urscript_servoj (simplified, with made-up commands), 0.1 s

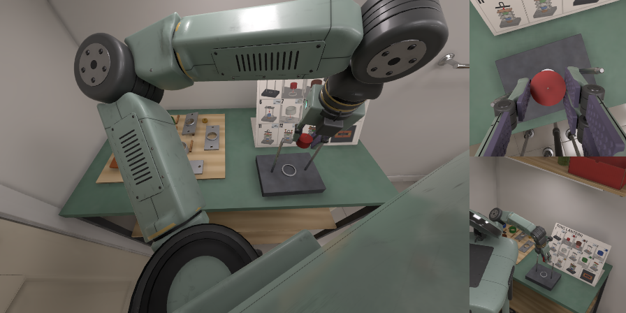R joints -7 117 56 127 68 98 -87, 394 -327 197, 26 -21 -94, -65 -76 -1, 35. Torso joints 618. Base. Head -27 52. Camera 223 -34 481, 55 -28 -79, -45 -89 0
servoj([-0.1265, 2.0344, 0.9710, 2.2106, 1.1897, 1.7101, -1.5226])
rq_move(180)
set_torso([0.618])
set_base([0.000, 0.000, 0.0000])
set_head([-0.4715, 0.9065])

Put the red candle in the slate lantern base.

servoj([-0.1241, 1.9887, 1.0478, 2.2994, 1.2702, 1.6564, -1.5719])
rq_move(192)
